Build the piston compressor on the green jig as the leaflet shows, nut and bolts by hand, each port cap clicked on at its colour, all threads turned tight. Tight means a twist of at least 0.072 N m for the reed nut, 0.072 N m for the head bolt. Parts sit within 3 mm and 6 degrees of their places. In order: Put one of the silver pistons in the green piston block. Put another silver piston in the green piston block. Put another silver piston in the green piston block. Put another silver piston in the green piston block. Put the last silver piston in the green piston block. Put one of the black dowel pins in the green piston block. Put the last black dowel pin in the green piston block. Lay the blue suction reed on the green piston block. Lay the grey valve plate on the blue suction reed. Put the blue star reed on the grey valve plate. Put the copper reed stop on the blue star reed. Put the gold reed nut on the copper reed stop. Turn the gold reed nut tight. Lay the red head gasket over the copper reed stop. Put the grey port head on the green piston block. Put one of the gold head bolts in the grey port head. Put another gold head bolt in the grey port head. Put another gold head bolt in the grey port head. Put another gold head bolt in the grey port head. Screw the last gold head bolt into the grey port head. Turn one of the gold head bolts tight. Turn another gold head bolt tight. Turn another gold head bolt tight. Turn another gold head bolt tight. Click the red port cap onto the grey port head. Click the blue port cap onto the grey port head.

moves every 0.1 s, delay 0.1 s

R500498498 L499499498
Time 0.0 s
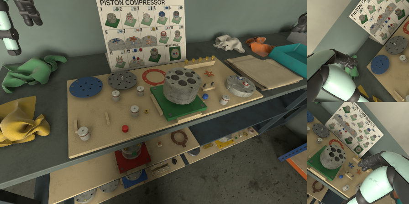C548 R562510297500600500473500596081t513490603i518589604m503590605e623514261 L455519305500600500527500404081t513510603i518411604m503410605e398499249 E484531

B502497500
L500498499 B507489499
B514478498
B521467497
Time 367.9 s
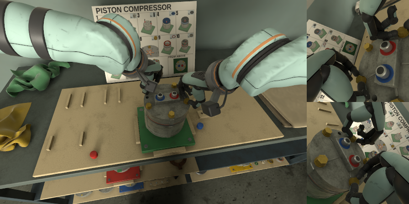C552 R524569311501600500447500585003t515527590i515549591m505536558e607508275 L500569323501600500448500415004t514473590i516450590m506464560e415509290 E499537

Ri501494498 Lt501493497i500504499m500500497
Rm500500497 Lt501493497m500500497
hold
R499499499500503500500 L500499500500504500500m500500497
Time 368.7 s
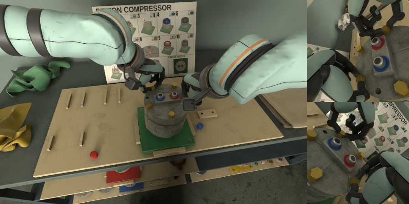C551 R524570311499600499498501600004t514527590i515548591m505538553e595500279 L500570323499600500411499454003t515473590i515451591m506464554e410519291 E499537

R500499498500553499500 L502499500500554499500
R500499498500548499500t501505499i501496498 L502499499500549499500t500495498i501503499
R500498499501531499500t500502499i500498499 L502499499500532499500t500498499i500501499
R500498499501510499500t500499500i500501500 L501499499500510499500t500501500i499500500m500501501
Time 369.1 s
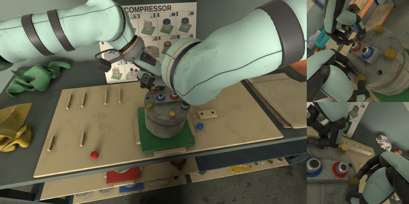C551 R524570311499600500558501582004t514527590i515548591m505538553e576489280 L501570323500600500401500515003t515472590i516450591m506463553e414530295 E499537

R500499500500481499500t500498500 L500499499500481500500t500502500i500499500
R500499500500457500500i500502500 L500499500500458501500t500502500i500498500
R500499500500448500500t500497500i500503500 L500498499500448500500t500503500i500498500
R501499500500446500500t501501500i500499500m500499509 L499498499500446500500t499496500i499499501m499500509
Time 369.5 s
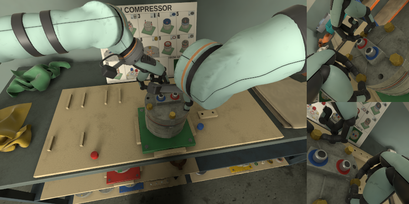C551 R524570311500600499523501597007t514525590i515551591m505538553e583492280 L501570324499600500403499478006t515474590i515449591m506464554e412526293 E499537

R501498500500447501500t501504499i501496499m500499508 L499498498500448500500t499497500
R500498500501452501500t501507498i501493497m500500504 L499497498501452499500t500497499i500502500m500499506e520466495
R500498501501469501500t501507498i501494497m500500498 L500497499502469499500t501495498i501504498m500499500
R500498500500490501500 L500498500501491500500t501493497i501506497m500500497
